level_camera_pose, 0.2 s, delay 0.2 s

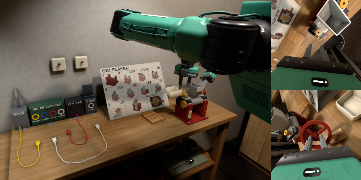R 439 477 1164, -61 68 -40, -11 42 90, 25. L 272 386 936, 0 100 1, 86 0 -51, 29. Base. Camera 1447, 1 40 92, 100 -3 0
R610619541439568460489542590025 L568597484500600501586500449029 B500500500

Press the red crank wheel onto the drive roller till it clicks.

R619618521413511452465557575015 L568596484
